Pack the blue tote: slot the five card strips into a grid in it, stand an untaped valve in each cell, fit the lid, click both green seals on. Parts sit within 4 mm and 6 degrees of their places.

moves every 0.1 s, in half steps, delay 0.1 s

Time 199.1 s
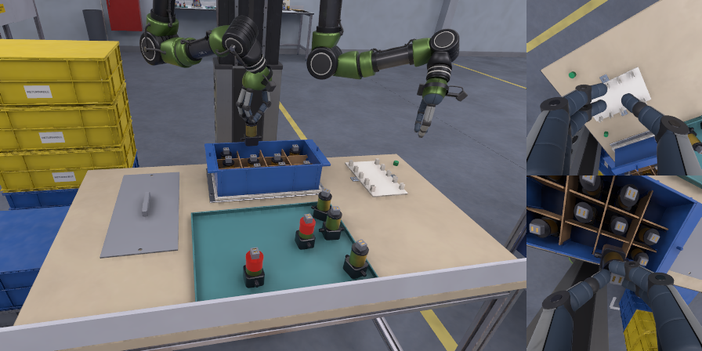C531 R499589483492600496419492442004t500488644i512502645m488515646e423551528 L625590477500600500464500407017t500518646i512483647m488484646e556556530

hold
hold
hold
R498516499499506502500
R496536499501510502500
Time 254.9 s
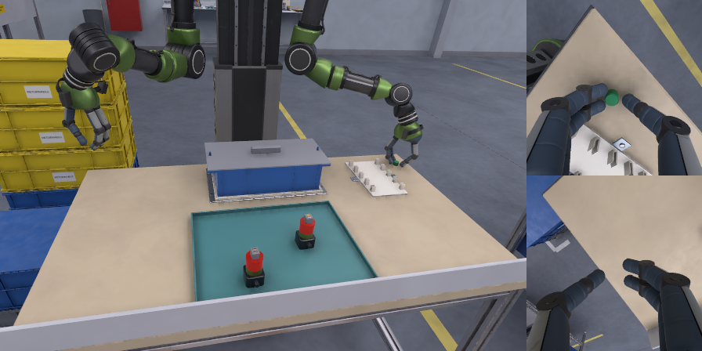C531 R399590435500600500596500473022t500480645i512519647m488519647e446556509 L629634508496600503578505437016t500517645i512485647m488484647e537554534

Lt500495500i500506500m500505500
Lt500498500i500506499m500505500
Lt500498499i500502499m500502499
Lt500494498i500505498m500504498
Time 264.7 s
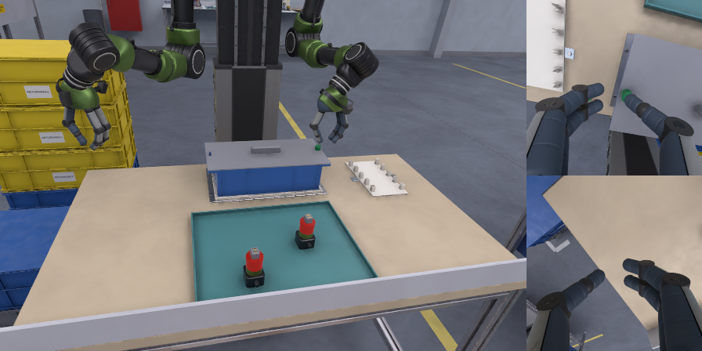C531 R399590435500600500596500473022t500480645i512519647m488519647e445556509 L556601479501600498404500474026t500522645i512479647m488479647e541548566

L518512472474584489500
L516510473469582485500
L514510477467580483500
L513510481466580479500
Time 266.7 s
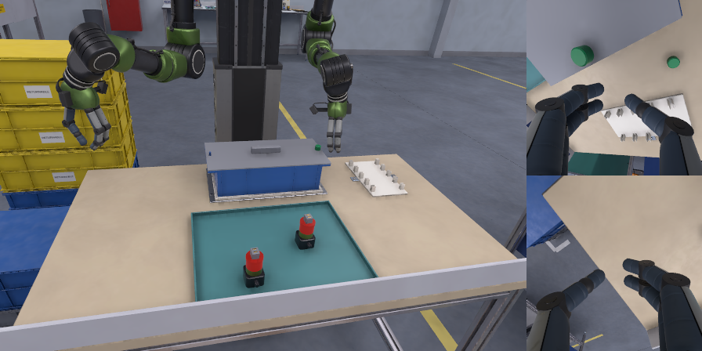C531 R399590435500600500596500473022t500480645i512519647m488519647e445556509 L565611485504595469543527586026t500522645i512479647m488479647e553546572

L505510568536580491500
L504516569536580495500
L505534568532580498500
L504556563526574503500
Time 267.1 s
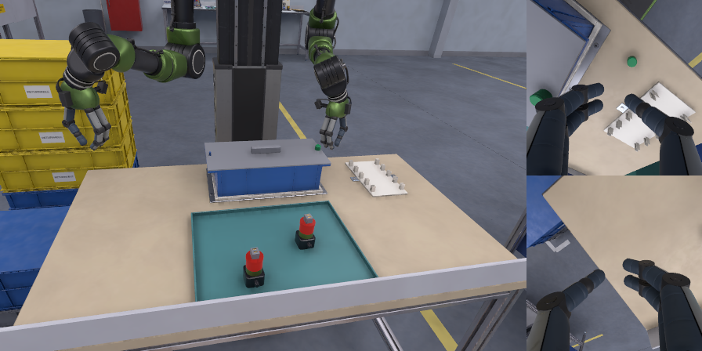C531 R399590435500600500596500473022t500480645i512519647m488519647e445556509 L565613496499599487578509562026t500522645i512479647m488479647e557543577

L502572548518556503500
L500576529510534503500
L500556515
L501532504
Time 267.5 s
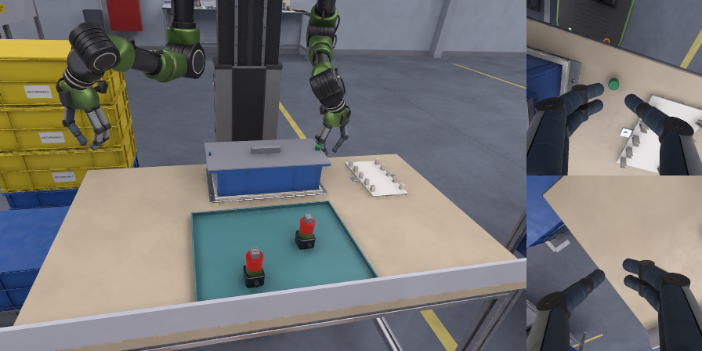C531 R399590435500600500596500473022t500480645i512519647m488519647e445556509 L566624503495600498593505537026t500522645i512479647m488479647e558541580

hold
hold
hold
hold
L500510500
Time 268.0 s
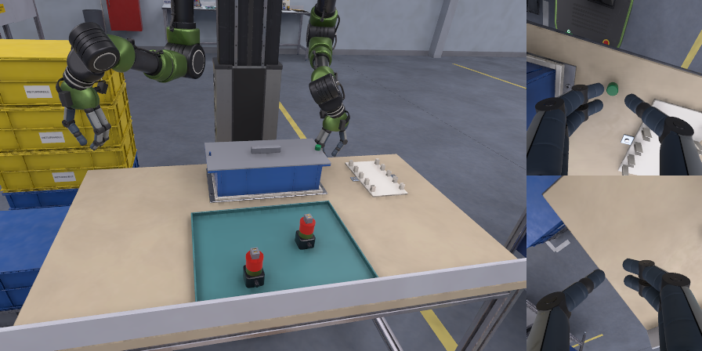C531 R399590435500600500596500473022t500480645i512519647m488519647e446556509 L566626503495600498593505536026t500522645i512479647m488479647e558542579

L499522498
L499532498
L499534498
L500532500
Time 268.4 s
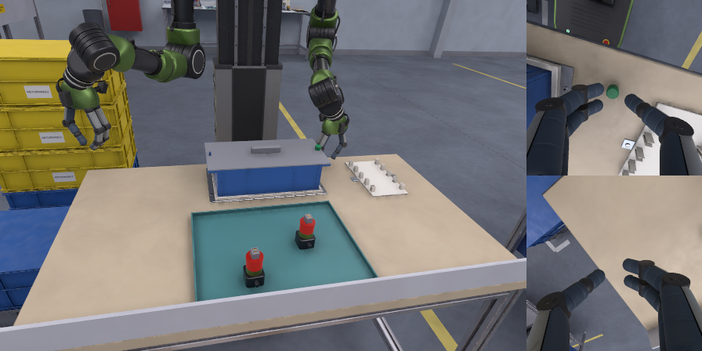C531 R399590435500600500596500473022t500480645i512519647m488519647e446556509 L566629503495600498593505537026t500522645i512479647m488479647e558542578

L499526502
L499518502
hold
hold
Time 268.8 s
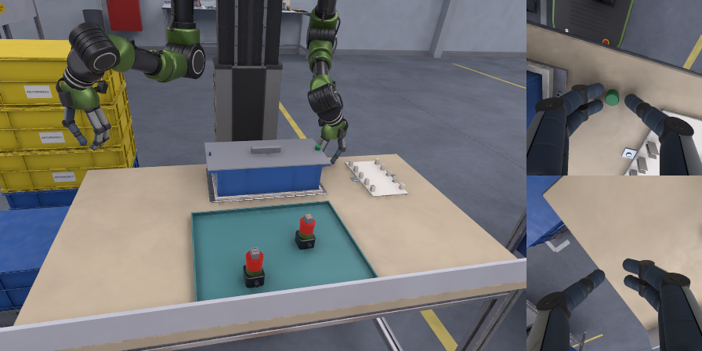C531 R399590435500600500596500473022t500480645i512519647m488519647e446556509 L566634503495600498593505537026t500522645i512479647m488479647e558543577

hold
Lt500497500i500504500m500504500
Lt500496500i500505500m500505500
Li500505500m500505500
Lt500496500i500505500m500505500
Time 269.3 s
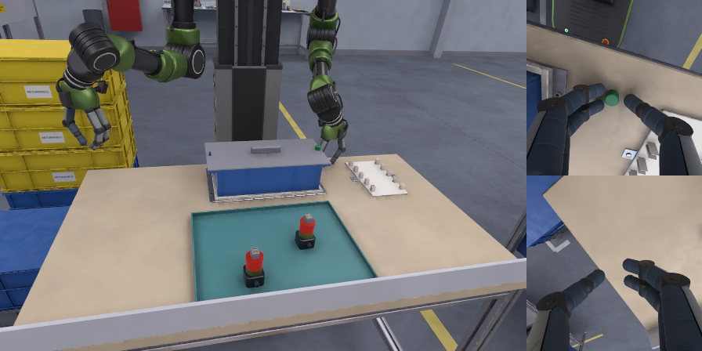C531 R399590435500600500596500473022t500480645i512519647m488519647e446556509 L566634503495600498593505537021t500520645i512481647m488481647e558543577

Lt500496501i500505500m500505500
Li500505500m500505500
Lt500496500i500505500m500505500
Lt500499500i500505500m500506500
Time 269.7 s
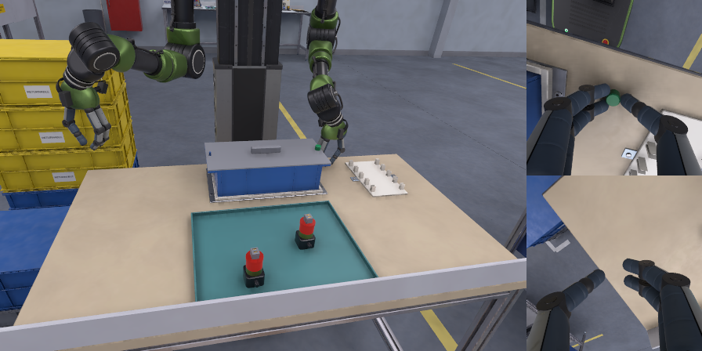C531 R399590435500600500596500473022t500480645i512519647m488519647e446556509 L566633503495600498593505537012t500516646i512487647m488487647e558543577

Lt500497499i500502499m500502499
Lt500493498i500504498m500504498
Lt500489495i500506496m500507496
Lt500488495i500508496
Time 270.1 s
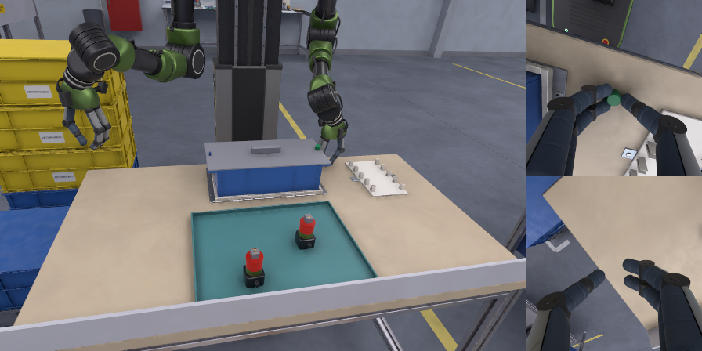C531 R399590435500600500596500473022t500480645i512519647m488519647e446556509 L566634503495600498593505537009t500515646i512489647m488489647e558543577

L500496500i500508497m500508497
L500474500m500508497
L500446500t500491497
L498406501500502500500i500509497
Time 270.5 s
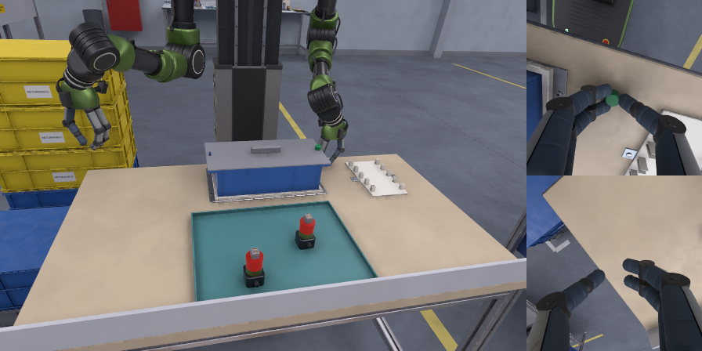C531 R399590435500600500596500473022t500480645i512519647m488519647e445556509 L565632503495600498593505536007t500513644i512489646m488489646e558543578

L490374497500508500500
L462364486500524500500
L433372474500544500500
L401400459498564501500
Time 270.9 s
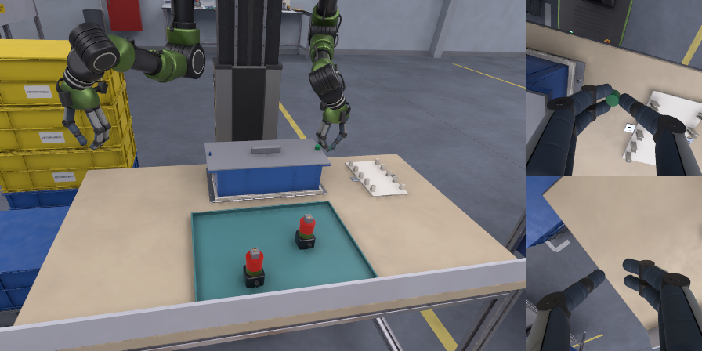C531 R399590435500600500596500473022t500480645i512519647m488519647e445556509 L564616502495600498594505533007t500513645i512489646m488489646e561541581

L381426451493578502500
L368446446491586504500
L359454446490590506500
L353454444495588505500
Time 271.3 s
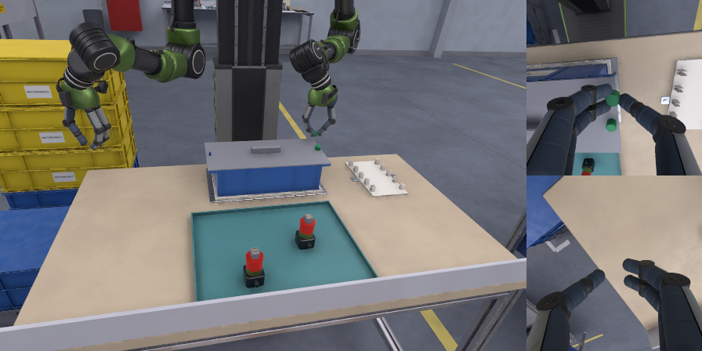C531 R399590435500600500596500473022t500480645i512519647m488519647e446556509 L547602495494600497600506495007t500513645i512489646m488489646e580543569

L350454443499586502500
L346454440502580501500
L346452440504574499500
L347452438504568499500
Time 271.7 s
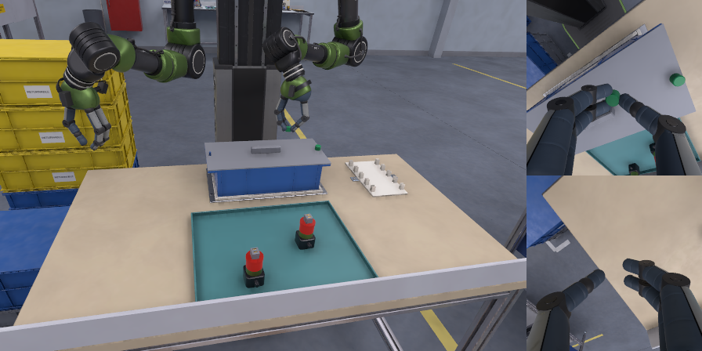C531 R399590435500600500596500473022t500480645i512519647m488519647e446556509 L521594484492600500584507446007t500513645i512489646m488489646e574552546

L349452439505562497500
L349452439505554497500
L349452439505550497500
L349456439504546499500
